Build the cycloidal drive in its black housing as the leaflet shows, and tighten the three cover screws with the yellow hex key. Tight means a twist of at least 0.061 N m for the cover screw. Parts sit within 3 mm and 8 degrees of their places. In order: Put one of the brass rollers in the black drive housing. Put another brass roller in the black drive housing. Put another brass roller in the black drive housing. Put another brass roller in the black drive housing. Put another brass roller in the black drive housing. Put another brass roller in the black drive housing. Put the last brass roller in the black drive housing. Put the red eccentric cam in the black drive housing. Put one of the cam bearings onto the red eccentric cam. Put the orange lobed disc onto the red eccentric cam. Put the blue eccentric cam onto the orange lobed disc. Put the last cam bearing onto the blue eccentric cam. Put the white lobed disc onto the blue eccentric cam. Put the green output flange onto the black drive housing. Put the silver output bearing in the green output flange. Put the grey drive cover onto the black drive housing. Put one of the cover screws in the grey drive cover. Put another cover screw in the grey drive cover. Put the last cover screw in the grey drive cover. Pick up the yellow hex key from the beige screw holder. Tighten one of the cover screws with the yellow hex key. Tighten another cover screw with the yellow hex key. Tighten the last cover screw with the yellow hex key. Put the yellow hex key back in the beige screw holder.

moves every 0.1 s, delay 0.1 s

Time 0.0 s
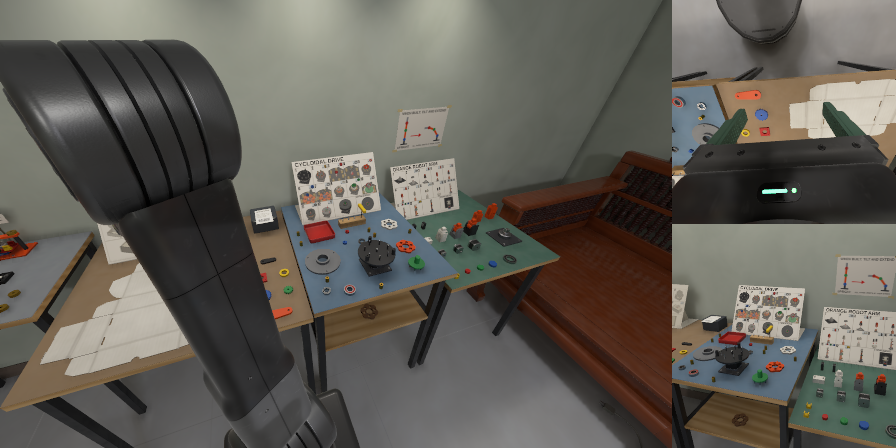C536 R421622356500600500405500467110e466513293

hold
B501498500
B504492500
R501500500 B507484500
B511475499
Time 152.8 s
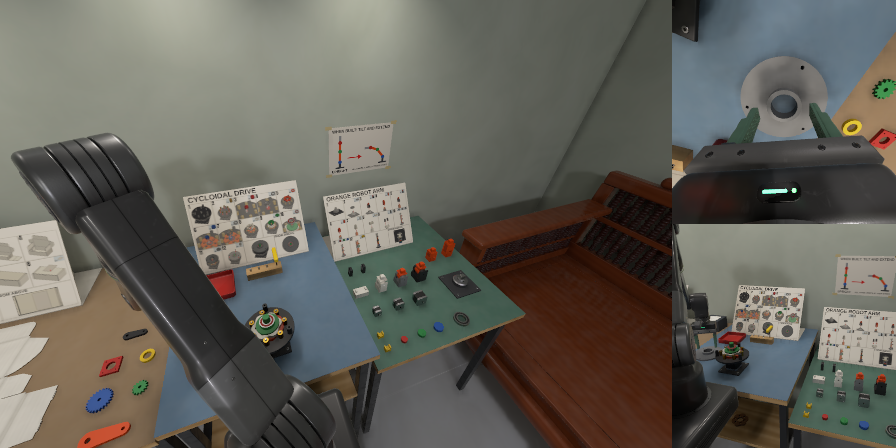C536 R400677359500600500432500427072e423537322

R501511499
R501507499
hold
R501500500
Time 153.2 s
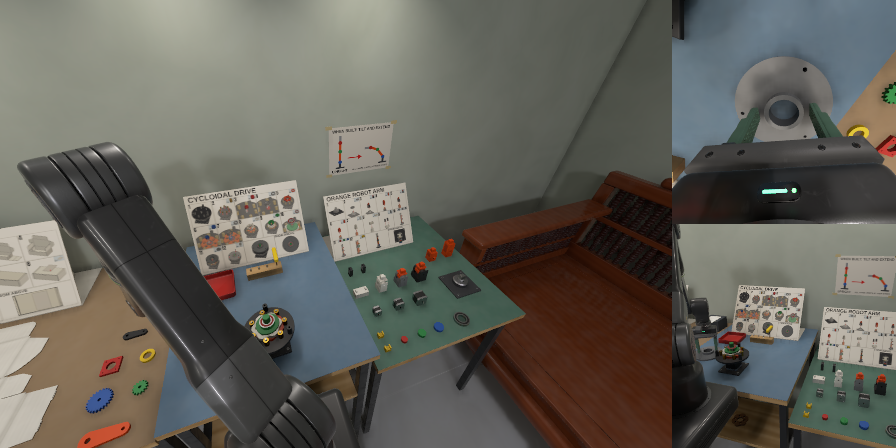C536 R400682359500600500431500427072e420540324

hold
hold
R501499499500500500460
R501499499500500500460
R501499499500500500460
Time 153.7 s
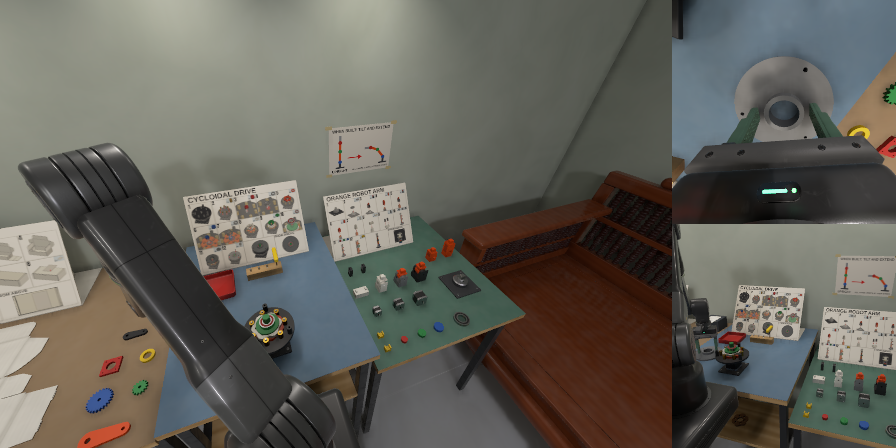C536 R400683359500600500432500427070e420541324

R501499500500500500460
R501499500501500500490
R501499500501500500490
R501500499500500500490
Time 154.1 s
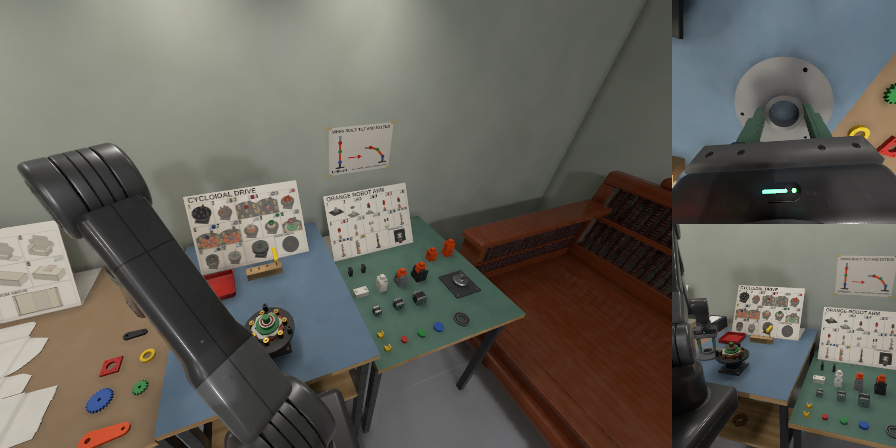C536 R400682359500600501431500427055e420541324

hold
hold
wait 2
R502492500
R504482499500501500500
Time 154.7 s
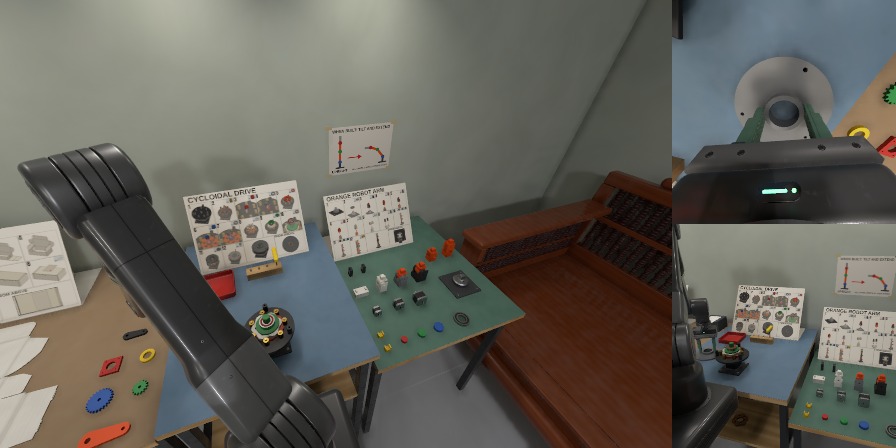C536 R399683359500600500432500427055e420541324

R512469498500506501500
R521459498500511501500
R530456497500516500500
R536458496500519499500
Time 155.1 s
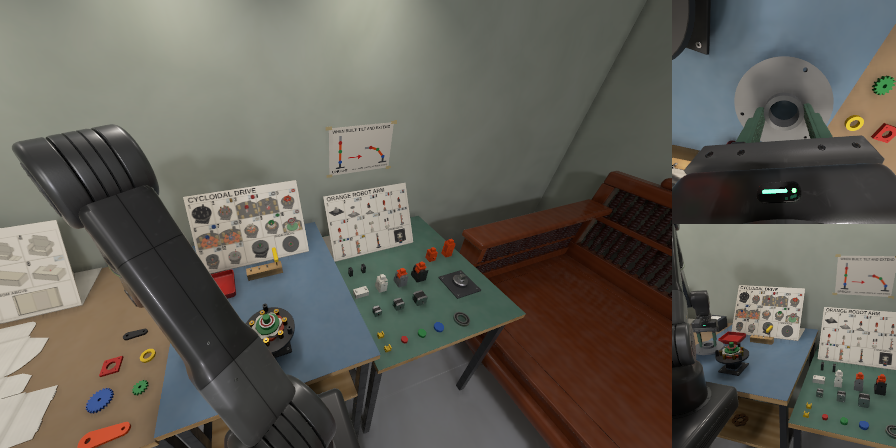C536 R404671358499600500425499433055e430532319

R539461496500521500500
R541463496500522500500
R544468496500524500500
R548473495500526500500
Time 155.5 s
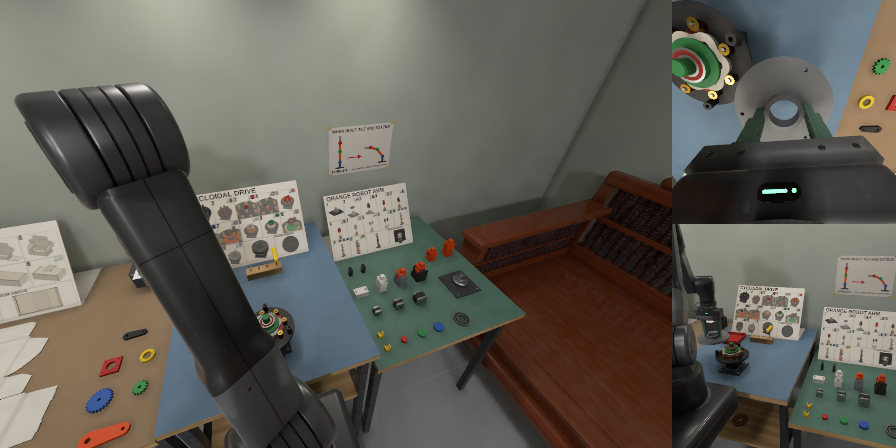C536 R420654357499600501409499459055e448520309

R551481495500527500500
R551488495500528499500
R546497496499525499500
R538504497500521499500
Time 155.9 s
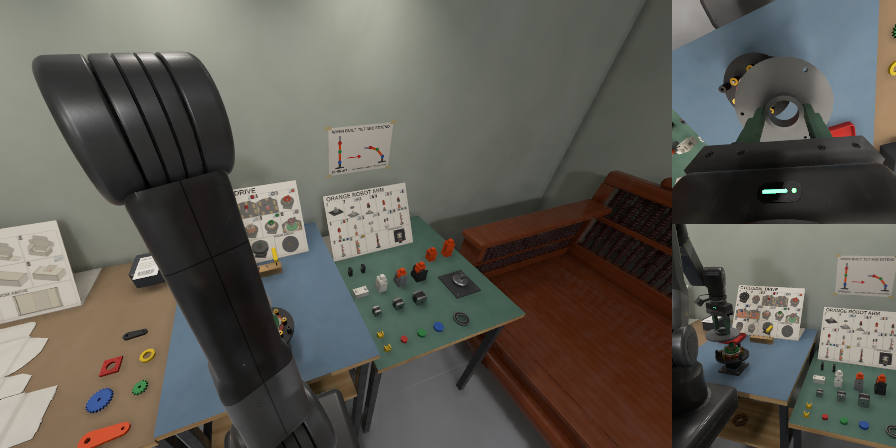C536 R441645355499600501400499498055e464514300

R523510498500513499500
R510513499500505500500
R503509500500502500500
hold
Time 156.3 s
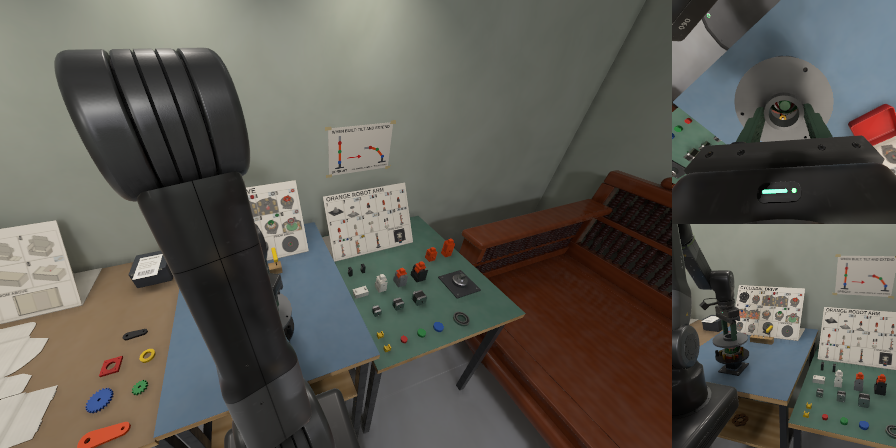C536 R452649354499600500402499519055e466514302

hold
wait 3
R499500500
hold
hold
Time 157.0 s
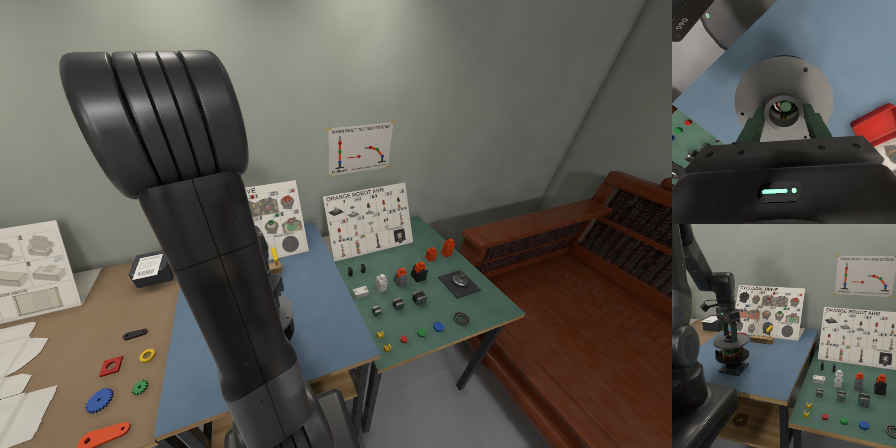C536 R452649354499600501402499520055e465515302

hold
R500501500
R500503500500500501500
R500505500500499502500
R501505500
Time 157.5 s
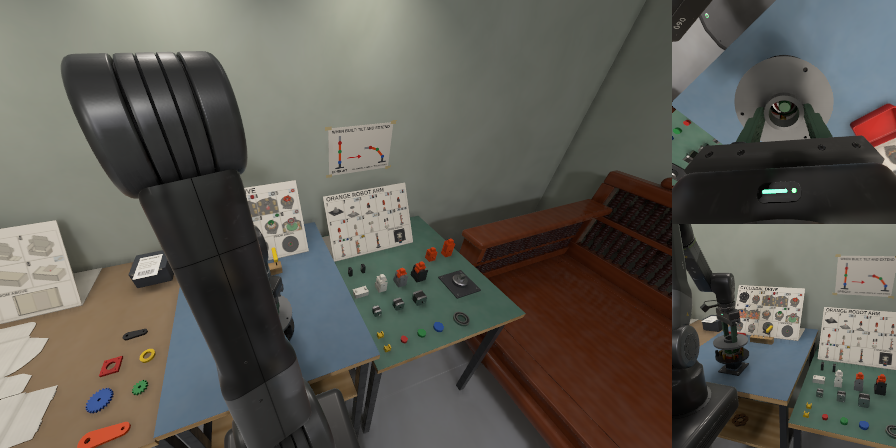C536 R452650354499600501402499520055e465515303

R501505500500500502500
R500505500
R501505500501500503500
R501504499501500504500
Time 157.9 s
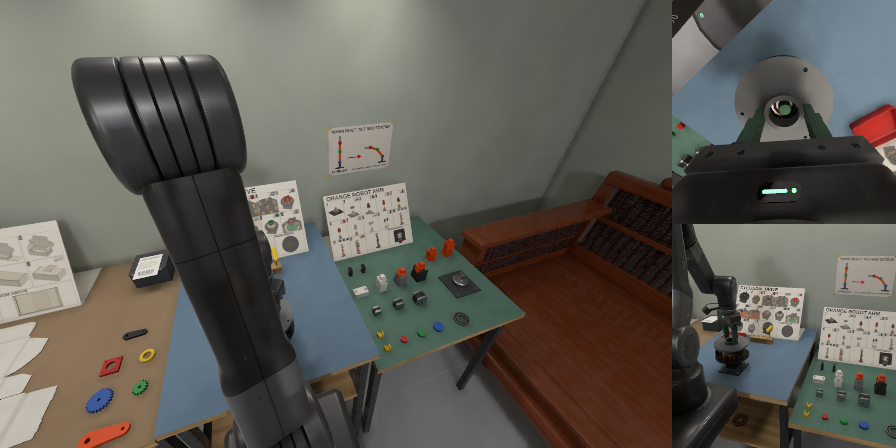C536 R452653354496600501402496519055e464516306

R502504499501500504500
R502505499
R500505500500500501500
hold
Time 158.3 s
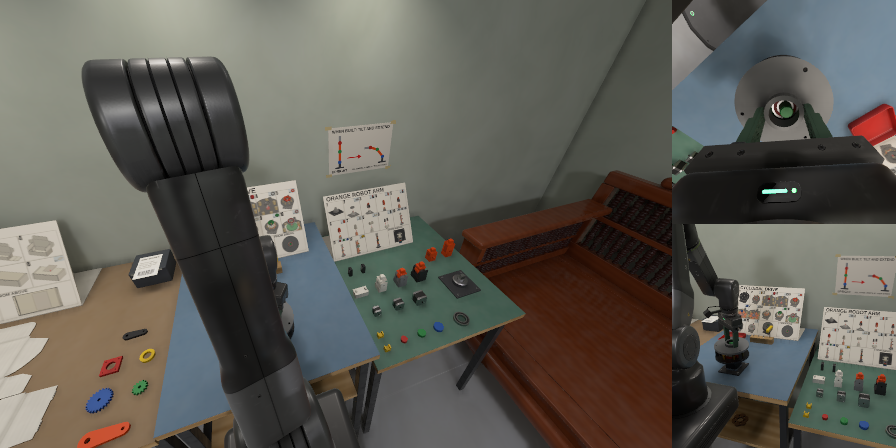C536 R452655354491600502402491519055e464516307

R498501500
R498500500
R498500500
R499501500500500498500
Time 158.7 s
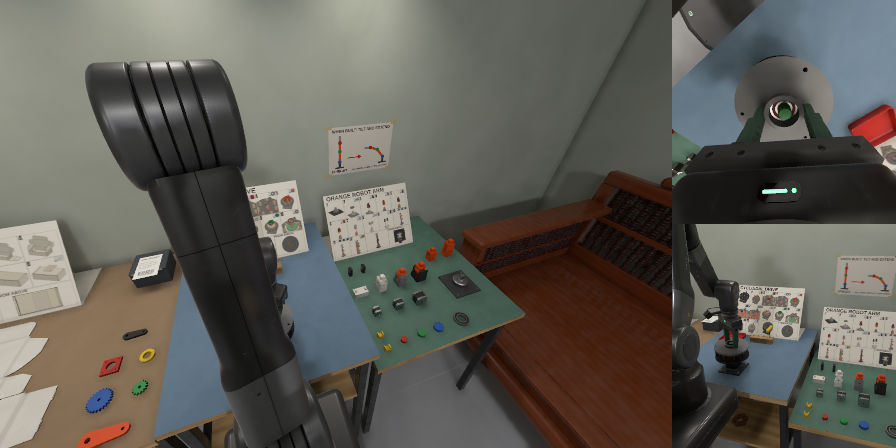C536 R452656354491600502402491519055e463516309

R499502499500500496500
R500503499499500495500
R501503499499500495500
R501502499499500496500
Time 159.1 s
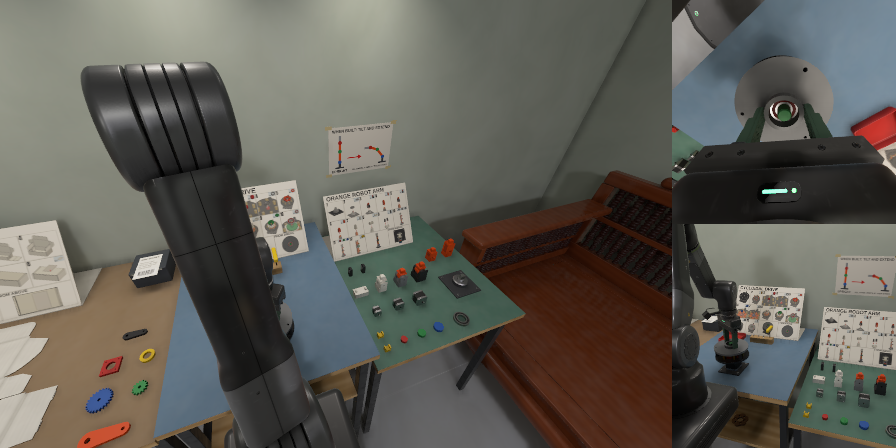C536 R451657354496600501402496519055e461517310

R501502499
R501502499500500499500
R501502499
hold
